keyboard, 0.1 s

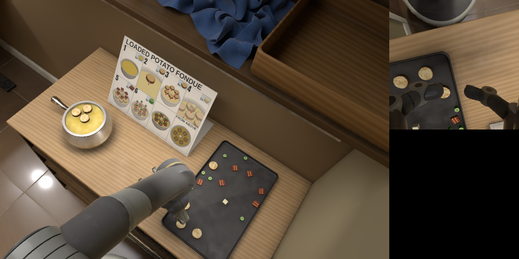R -1 1042 303, -4 100 4, -63 -6 78, 31, tips 0 -29 158, 30 119 162, 0 26 160, -30 124 157. Base. Camera 1923, 7 87 50, 100 -8 0

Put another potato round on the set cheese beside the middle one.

> d11 f8 s13 e2 index 0 1 -1
